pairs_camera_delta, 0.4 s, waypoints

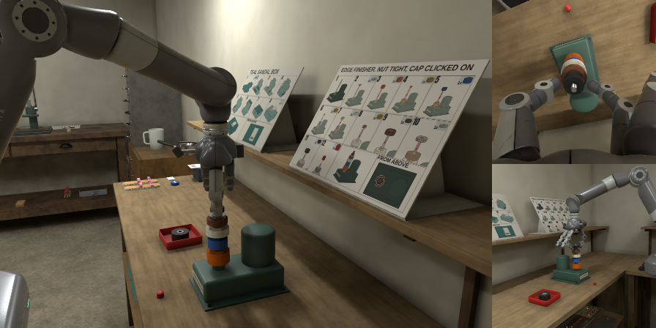R -70 102 937, 0 97 23, -4 -23 97, 47, tips 0 -36 176, 30 123 159, 0 34 178, -30 122 159. Camera 543, 0 -97 -23

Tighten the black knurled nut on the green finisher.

position x=+0 y=+0 z=-1 rotation rx=-0.2 ry=-44.7 rz=-10.5 grip=-1 thumb thumb_x=+0 thumb_y=-1 thumb_z=+0 index index_x=+0 index_y=+3 index_z=-3 middle middle_x=+0 middle_y=-1 middle_z=+0 ring ring_x=+0 ring_y=+3 ring_z=-3
